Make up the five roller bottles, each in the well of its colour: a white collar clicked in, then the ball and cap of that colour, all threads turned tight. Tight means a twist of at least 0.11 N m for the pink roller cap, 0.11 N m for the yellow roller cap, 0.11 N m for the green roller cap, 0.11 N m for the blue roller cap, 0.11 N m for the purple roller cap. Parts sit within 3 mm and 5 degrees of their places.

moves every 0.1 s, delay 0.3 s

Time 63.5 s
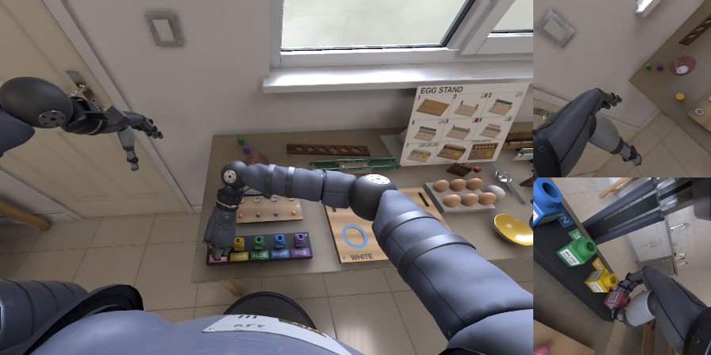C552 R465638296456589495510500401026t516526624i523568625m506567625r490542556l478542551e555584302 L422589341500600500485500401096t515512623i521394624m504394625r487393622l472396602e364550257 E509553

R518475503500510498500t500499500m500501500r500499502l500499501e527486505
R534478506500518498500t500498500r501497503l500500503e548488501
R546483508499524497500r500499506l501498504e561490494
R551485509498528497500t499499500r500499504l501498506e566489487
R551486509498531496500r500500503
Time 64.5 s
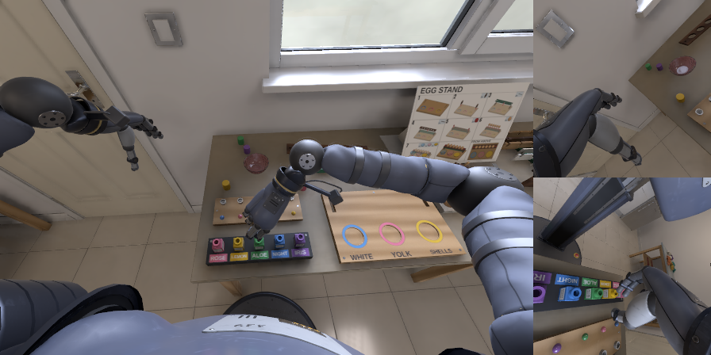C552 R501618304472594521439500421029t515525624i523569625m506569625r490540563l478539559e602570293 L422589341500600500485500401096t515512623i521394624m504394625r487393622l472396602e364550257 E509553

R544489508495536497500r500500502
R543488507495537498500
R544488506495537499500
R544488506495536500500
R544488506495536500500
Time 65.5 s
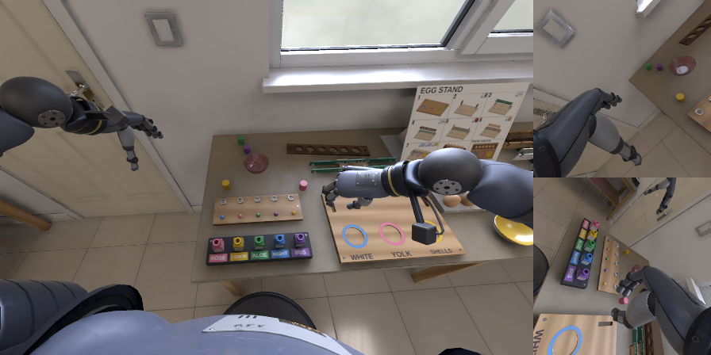C552 R552604311506599515411499546029t515525624i523569625m506569625r490540566l478539559e637555249 L422589341500600500485500401096t515512623i521394624m504394625r487393622l472396602e364550257 E509553

R551487502497536503500
R552487502497535503500
R553486501498534504500
R553486501499532504500
R552486501499529503500
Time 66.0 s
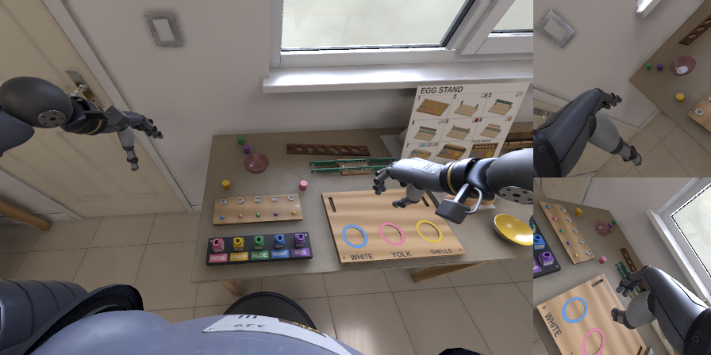C552 R580597312506600503461500592029t515525624i523569625m506569625r490540566l478539559e640551228 L422589341500600500485500401096t515512623i521394624m504394625r487393622l472396602e364550257 E509553

R549488500499525503500
R538491500500518502500
R526494500500512501500
R513496500500506500500
hold
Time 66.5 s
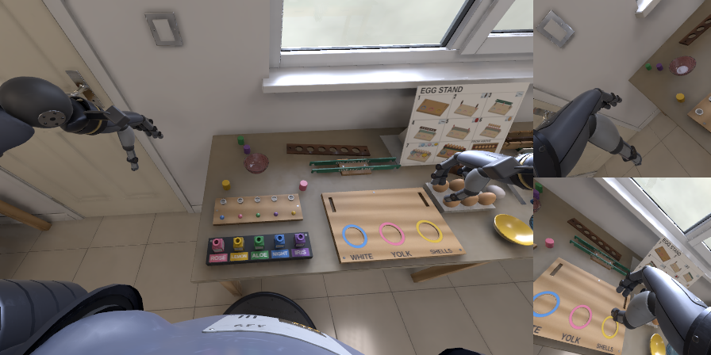C552 R606590312500600500510500599029t515525624i523569625m506569625r490540566l478539559e639548215 L422589341500600500485500401096t515512623i521394624m504394625r487393622l472396602e364550257 E509553

hold
hold
hold
hold
Li499500500m500507500r500502500
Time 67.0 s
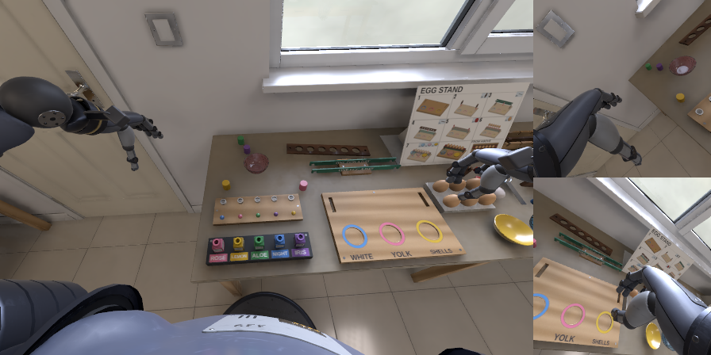C552 R609589312500600500515500599029t515525624i523569625m506569625r490540566l478539559e639548214 L422589341500600500485500401096t515512623i521394624m504394625r487393622l472396602e364550257 E509553

Li497500500m500533494r500520501l501508504
Li495500500m501556473r501552487l503537506
Li495500500m502552457r502563457l507561486
Lm502529460r502543447l506555457
Lr502515460l505528453
Lm501502491r501502486l501504471
Lm500501494r500500498l500499491
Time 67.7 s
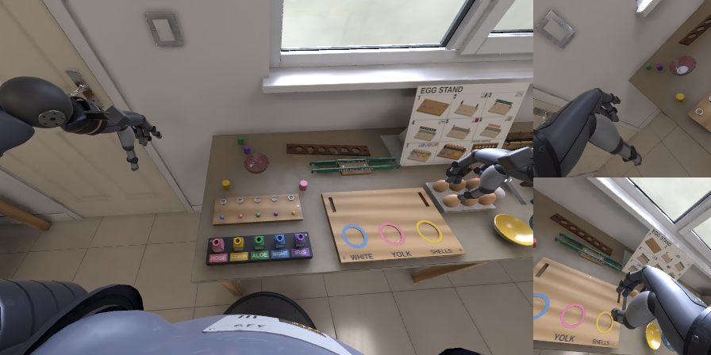C552 R609589312500600500515500599029t515525624i523569625m506569625r490540566l478539559e639548214 L422589341500600500485500401073t515512623i516395624m505453592r489455596l475447601e364550257 E509553

Lm500500496r500500498l500499497
Lr500499497l500500498
L502502500t500495502i500510502r500500497
L507510499500502500500t500488501i500517498
L515520498500505500500t500489501i500516497
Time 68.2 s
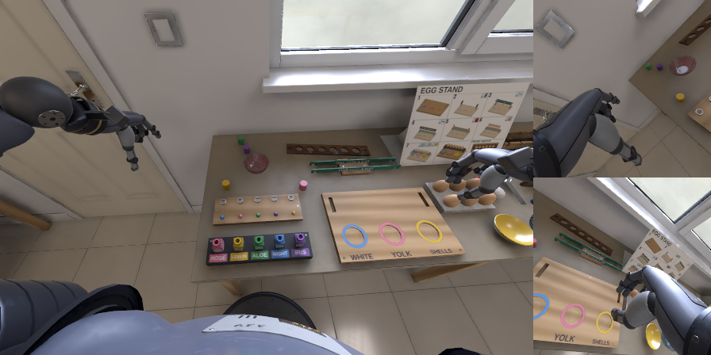C552 R609589312500600500515500599029t515525624i523569625m506569625r490540566l478539559e639548214 L422589341500600500485500401072t515512623i515395624m506457575r490460569l479461560e364550257 E509553

L523531497500508500500t500489499i500513489
L528540496500510500500t500491495i501512485
L531543496500512500500t500488488i501511487
L532543495500514500500t500488484i501510493
L532544495500515500500t501490487i501508498
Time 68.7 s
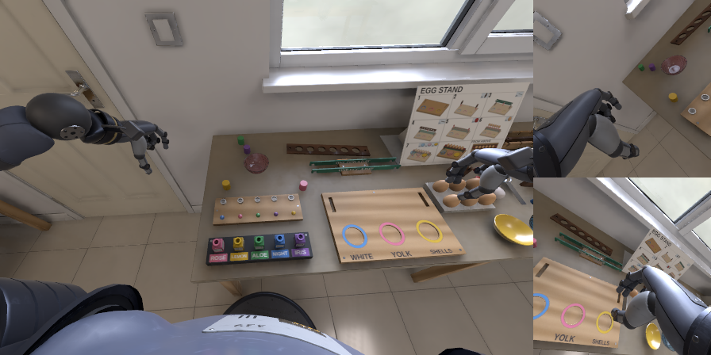C552 R609589312500600500515500599029t515525624i523569625m506569625r490540566l478539559e639548214 L429600341500600500476500403047t515498624i515416618m506456574r490460567l479461559e365550262 E509553

L532544496500515499500t501489493i501505500
L531543496500515499500t499499499i500501499m500500499r500500499
L531543496501514500500t500496498i501505498m500500498r500500498l500500498e515513531
L531542495501512500500t501497499i500501500m500501500r500500499l500500501e516513531
L528538496500510500500t501496499i500500501m500500501l500500501
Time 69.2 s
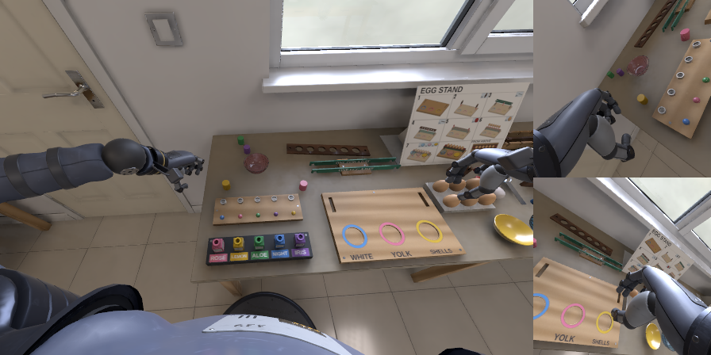C552 R609589312500600500515500599029t515525624i523569625m506569625r490540566l478539559e639548214 L447624338500600499451499413022t517481607i517430608m506456574r490460567l479461559e370555277 E509553

L521530497500507500500t501497500m500500501r500500501
L515520497500505499500t500498499i500502499r500499500l500500499
L507509498t500499500i500500499r500500501l501500500
Lt500499500i500499500
R500500500
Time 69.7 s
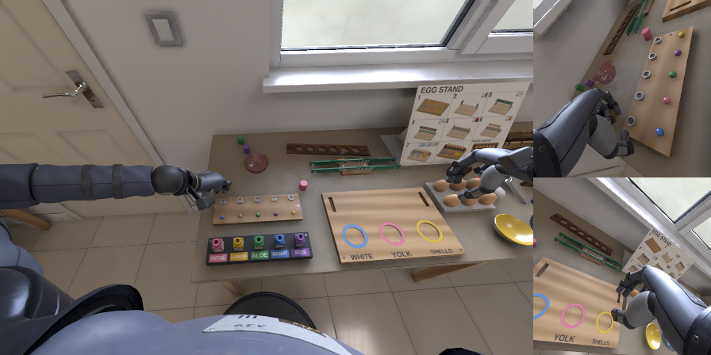C553 R609589312500600500515500599029t515525624i523569625m506569625r490540566l478539559e639548214 L461644336500600500435499424018t517477606i517431608m506457574r490460566l478461560e378562290 E509553

Li500499501
hold
hold
L499504501
L497510502
L497513502501500500500
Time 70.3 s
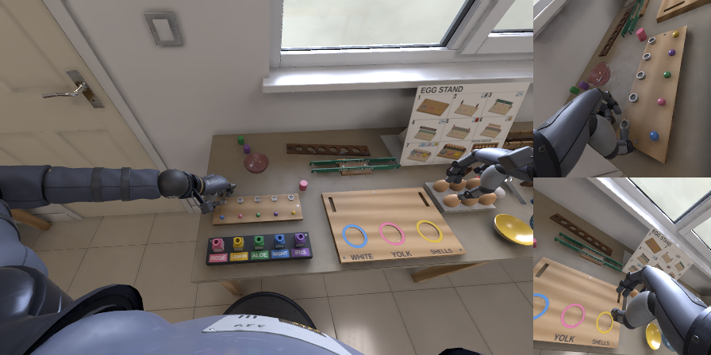C552 R609589312500600500515500599029t515525624i523569625m506569625r490540566l478539559e639548214 L462645336500600500434500425017t517475606i517430608m506457574r490460566l479461560e379562291 E509553

L499513501
L500509501
hold
hold
hold
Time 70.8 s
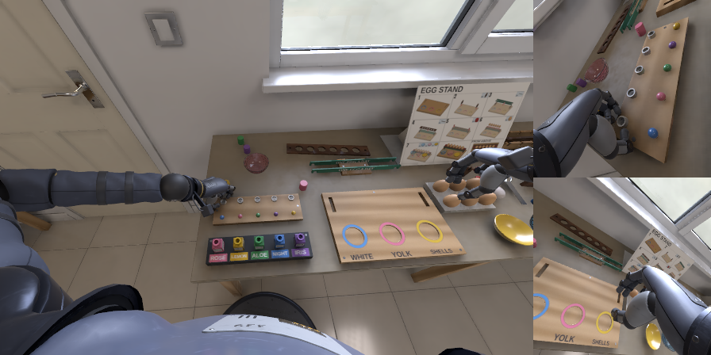C552 R609589312500600500515500599029t515525624i523569625m506569625r490540566l478539559e639548215 L462650337500600501434501425017t517475606i517431607m506457574r490460566l479461560e380565291 E509553

Lt500495501i500504501
hold
hold
Lt501497500i501505500
hold
Li501505500
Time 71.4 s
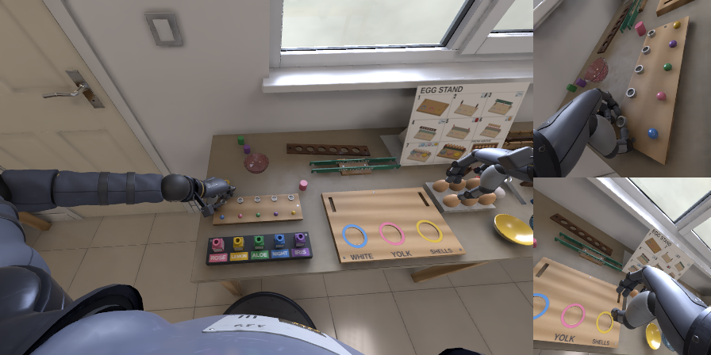C552 R609589312500600500515500599029t515525624i523569625m506569625r490540566l478539559e639548215 L461650337500600501434501425012t517472607i517434607m506457574r490460566l479461560e379565291 E509553

Lt500498500i500504500
Lt500501500i500501500r500500499
Lt500497499i500503499m500500498r500499498l500500498
Lt501494497i501505497m500500497r500500497l500500497
Lm500500497r500500497
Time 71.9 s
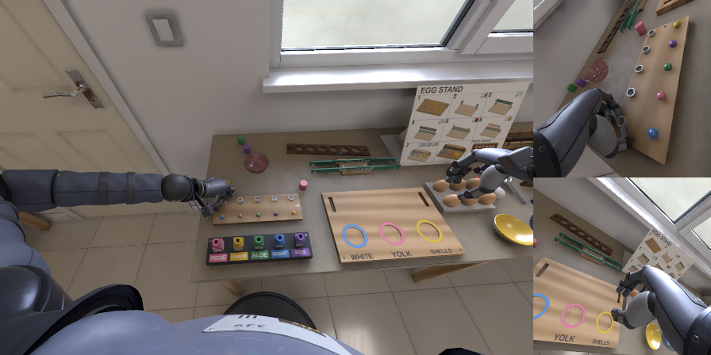C552 R609589312500600500515500599029t515525624i523569625m506569625r490540566l478539559e639548215 L462650337500600501434501425008t517470606i518439607m506457574r490460566l479461560e379565291 E509553

Lt501493498i501507498m500500497r500500497l501500497
L499500499m500500497r500500497
L500492498500501501500m500500497r500500497l501499498
L500483495500506501500i501508497m500500497r500500497l500500498
L501478484500518500500
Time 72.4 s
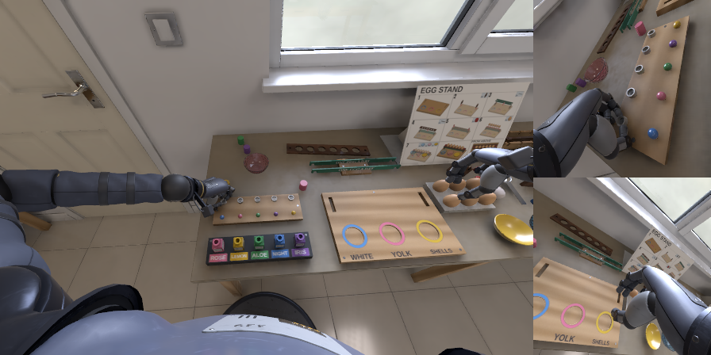C552 R609589312500600500515500599029t515525624i523569625m506569625r490540566l478539559e639548215 L462650337501600501434501425006t518469606i518438607m506456570r490460562l479461556e379565291 E509553

L502479472499528500500t500494497m500500497r500499497l500500498
L503484471499531500500e497473500
L503489474500531500500m500500497l500499498e501474505
L503491476500531500500e502482505
L503491475499531500500m500499498r499499499l500499499e500495500
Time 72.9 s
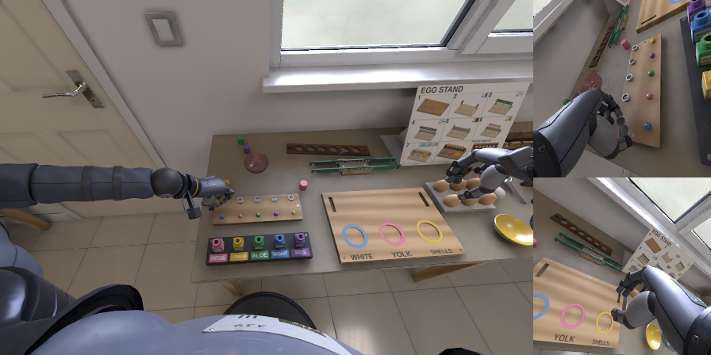C552 R609589312500600500515500599029t515525624i523569625m506569625r490540566l478539559e639548215 L462641329500600500415500448006t518469606i518439608m506456566r491460558l479461553e376555289 E509553

L503491474499532500500e499505498
L503490472500535500500
L503489470500537500500i502508496r500499499l500499499
L503488467499538500500
L503488466499537500500
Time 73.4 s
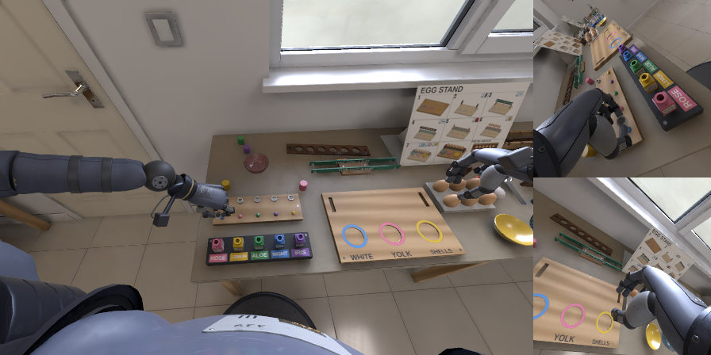C552 R609589312500600500515500599029t515525624i523569625m506569625r490540566l478539559e639548215 L464636315500600501400500505006t518469606i518439608m506456563r490458557l478459552e376552289 E509553

L503490471500528500500e509496512
L502492479500518501500
L500496489499509501500
L500499497499503500500
hold
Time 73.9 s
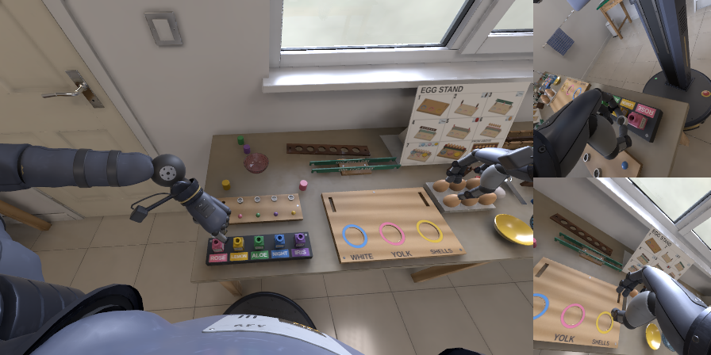C552 R609590312500600500515500599029t515525624i523569625m506569625r490540566l478539559e639548214 L465630298500600501421499562006t518469606i519439608m506455563r490458556l478458551e380551294 E509553

hold
L501506501498500500500
L501512502495500500500
L501513502
L500511501
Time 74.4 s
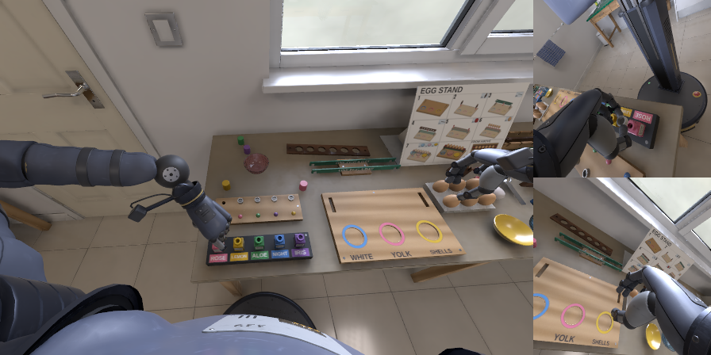C552 R609590312500600500515500599029t515525624i523569625m506569625r490540566l478539559e639548214 L466630296500600500425500566006t518468606i519439608m506455563r490458556l478458551e381552295 E509553

L500508500
L500507500500500501500
hold
L500502500
hold
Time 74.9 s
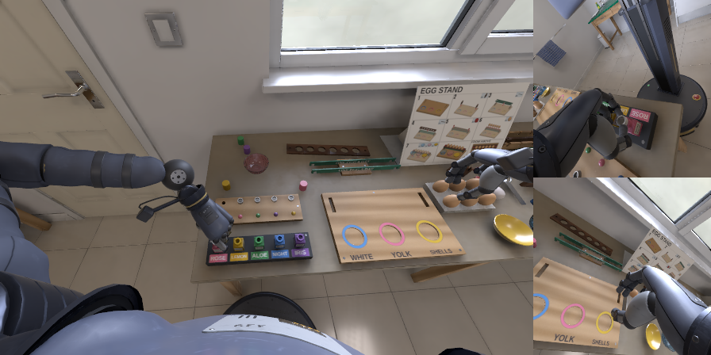C552 R609590312500600500515500599029t515525624i523569625m506569625r490540566l478539559e639548215 L466636297500600496425503566006t518468606i519439608m506455563r490458556l478458551e383554298 E509553

hold
L499500500t500497499i500504498
L499499500t501500500i500501500
L500497500t500502500i500499500
L500494500t500503500i500497500
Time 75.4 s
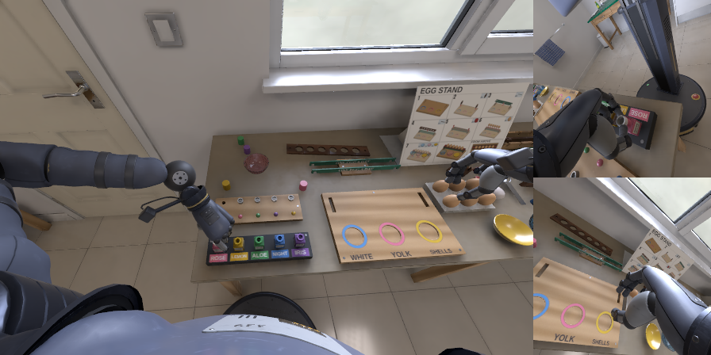C552 R609590312500600500515500599029t515525624i523569625m506569625r490540566l478539559e639548215 L466637297499600495425502566006t518468606i519439608m506455563r490458556l478458551e383555298 E509553

L500491500503500499500t499505501i500496500
L500490500505500499500t500503500
L499493500504500499500t500501500m500501504r500502502l500501501
Li499499499m500501507r500502506l501502505
L500500500m500501508l500501504
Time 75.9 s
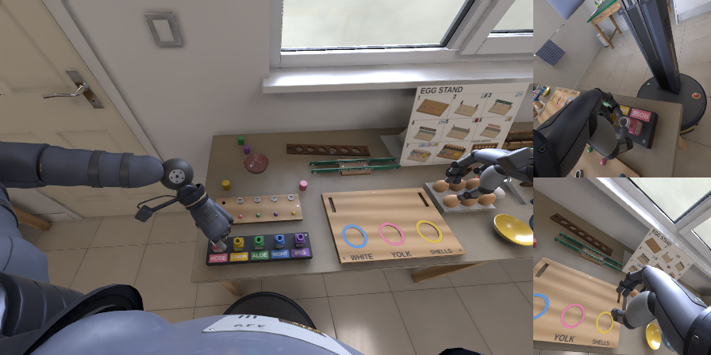C552 R609590312500600500515500599029t515525624i523569625m506569625r490540566l478539559e639548214 L466633297500600499425500566013t518473607i518435608m506455563r490458556l478458551e381553296 E509553

Lm500500506l501502504
Lt500495500i500504501m500500505r500500505l500501505
L500501500i500504501
Li501505500
L500502500t500498500i501506500
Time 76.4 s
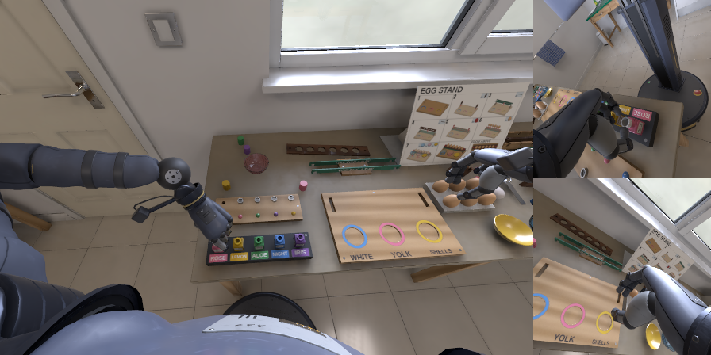C552 R609590312500600500515500599029t515525624i523569625m506569625r490540566l478539559e639548214 L466632297500600501425500566012t518472607i518434608m506457572r490460563l479461556e381553295 E509553

Li501506500
L500502500t499498500i500505500l501500500
L500502500t500497500i501506500
L500505499t500497500i501505500
L500509499t500497500i500505500
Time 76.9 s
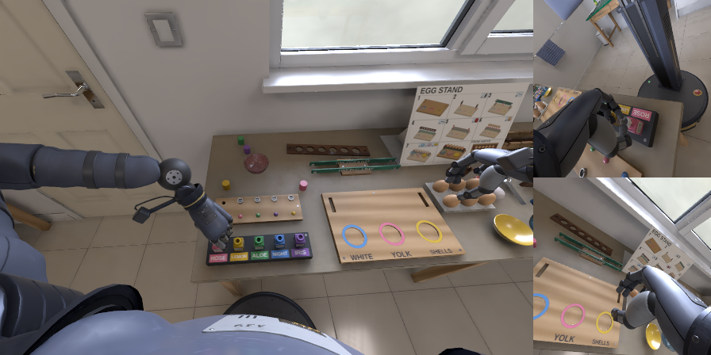C552 R609590312500600500515500599029t515525624i523569625m506569625r490540566l478539559e639548214 L466633297500600501425500566002t518467607i519443608m506457574r490460566l478461559e381553295 E509553

L499514500t500497500i500503500e505503505
L498517501
L497516502t500498502
hold
hold
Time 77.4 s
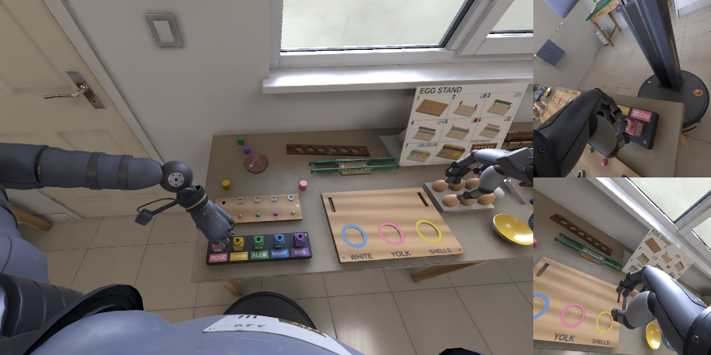C552 R609590313500600500515500599029t515525624i523569625m506569625r490540566l478539559e638548215 L466635297500600501425500566000t517463604i520450604m506457574r490460566l479461559e382553297 E509553

L497507503t501510503i497483504
L497498503t501517504i496475504
L499491504t501520504i496472503
L502487507499499500500t500515501
L506494519500496500500t500502499i500500499
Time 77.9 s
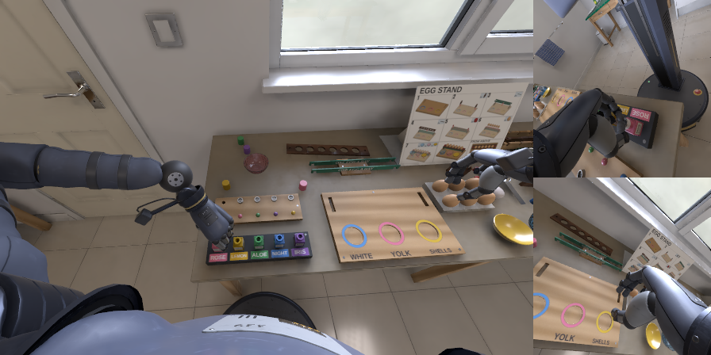C552 R609590312500600500515500599029t515525624i523569625m506569625r490540566l478539559e639548215 L465634297500600501425499566006t517468606i518438607m506457574r490460566l479461559e381553296 E509553

L511505533500494500500t499496499i501507500e513499516
L513513540500493500500i501508500
L513517543500492500500
L512518542500491500500t500498500
L512517540501491500500i500501500e520508517
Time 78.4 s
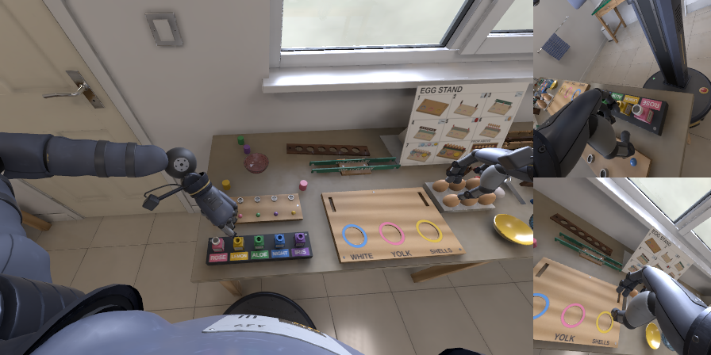C552 R609589312500600500515500599029t515525624i523569625m506569625r490540566l478539559e639548215 L470633310500600500420500560020t517477607i517429608m506457574r490460566l479461559e386552301 E509553

L512516538501492500500
L512515536501493500500
L509512528500495499500
L506508519500497499500
L502504509501499500500
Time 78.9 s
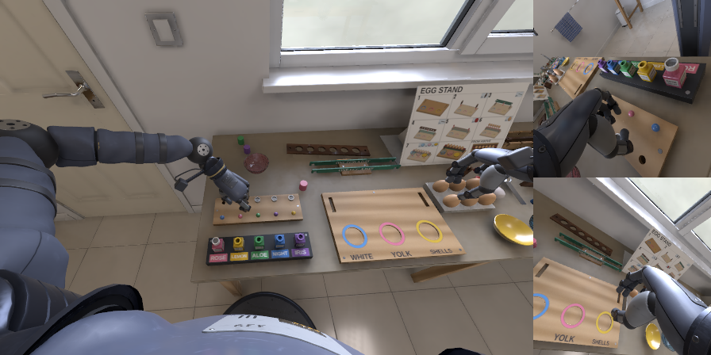C552 R609589312500600500515500599029t515525624i523569625m506569625r490540566l478539559e639548215 L476643332499600500411500546017t517475607i517431608m506457574r490460566l479461559e397559310 E509553

hold
hold
hold
L499505501
L499511502
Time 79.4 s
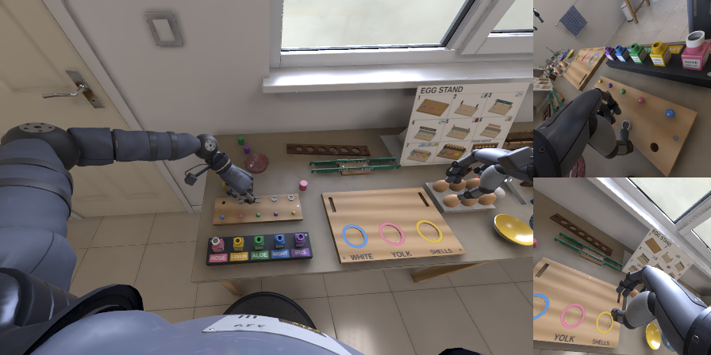C552 R609589312500600500515500599029t515525624i523569625m506569625r490540566l478539559e639548215 L478645337500600500410500544017t517475607i517431608m506457574r490460566l479461559e400561312 E509553

L499512501
L500510501e504503502
L500506500
hold
hold
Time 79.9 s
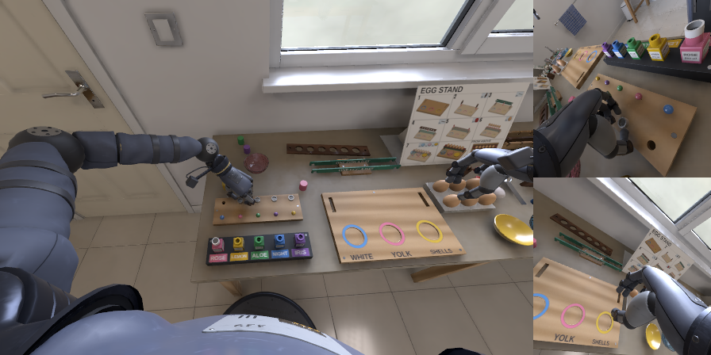C552 R609589312500600500515500599029t515525624i523569625m506569625r490540566l478539559e639548214 L477650338500600500410500544017t517475607i517431608m506457574r490460566l479461559e401563312 E509553

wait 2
Lt501496499i501505500
hold
Lt501496500
Li500505500
Lt500498500
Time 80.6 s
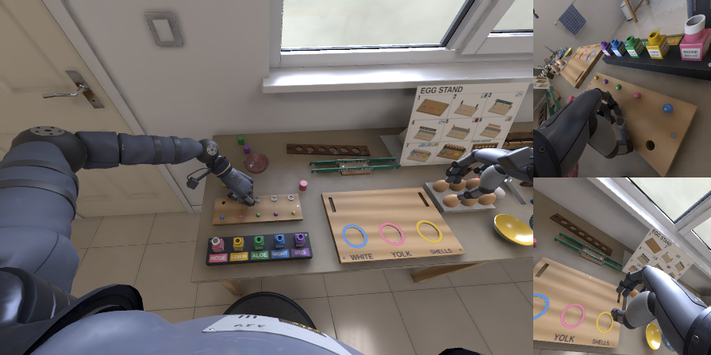C552 R609590312500600500515500599029t515525624i523569625m506569625r490540566l478539559e639548214 L477650338500600500410500544012t517473606i518434607m506457574r490460566l479461559e402563313 E509553

Lt500498500i500505500
Lt500501500i500501500
Lt500498499i501502499m500500499r500500499l500500499
Lt500495497i501505497m500500497r500500497l500500498
Lt500493497i501506497l501500497
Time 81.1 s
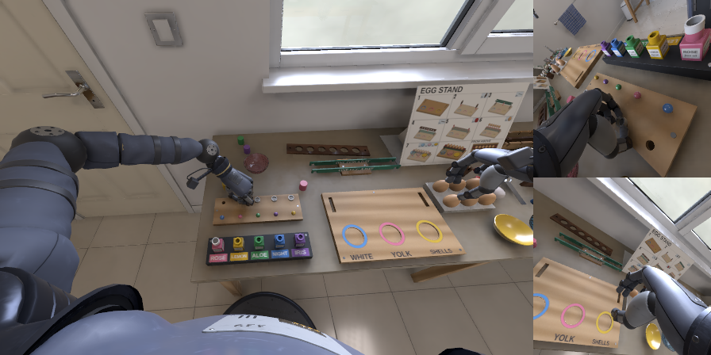C552 R609590312500600500515500599029t515525624i523569625m506569625r490540566l478539559e639548215 L477650338500600500410500544008t518471607i518439608m506457574r490460566l479461559e401563313 E509553

Lt500496498i500505498m500500497r500500497
Lt500494498i501507497m500500497r500500497l501499497
L500495500m500500497
L500487499i501508497m500500497r500500497l500500498
L501481490500502500500t501494497m500500497r500500497l500500498
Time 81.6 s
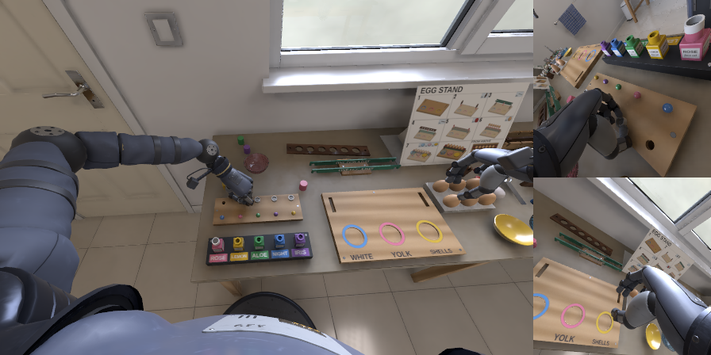C552 R609590312500600500515500599029t515525624i523569625m506569625r490540566l478539559e639548215 L477650338500600500410500544006t518469606i518439607m507457570r490460562l479461556e402563313 E509553

L502479476500504500500m500500497l500500498
L502479465500506500500m500500497r500499498l500499498e490484495
L503481458500508500500m500500497r500499498
L503483456500509500500i502509496m500499498l500499499
L503484455499510500500
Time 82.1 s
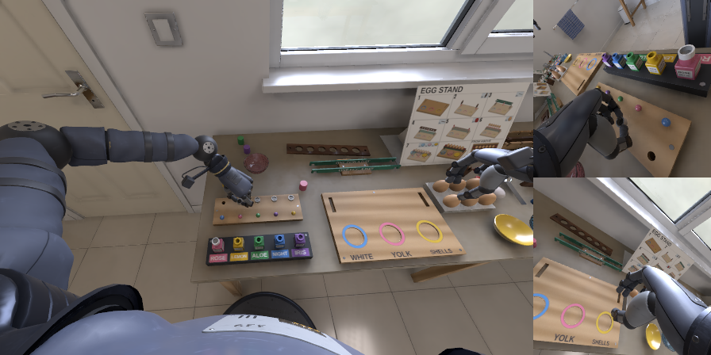C552 R609590312500600500515500599029t515525624i523569625m506569625r490540566l478539559e639548214 L478641329500600500413500549006t518469606i518439608m507457565r490460558l479460553e397557310 E509553

L503484456499509500500m500499499r499499499l500499499e496491497
L503485458500508500500e497489498
L503487465500506500500e498491499
L502491475499504500500r500498499
L501495485
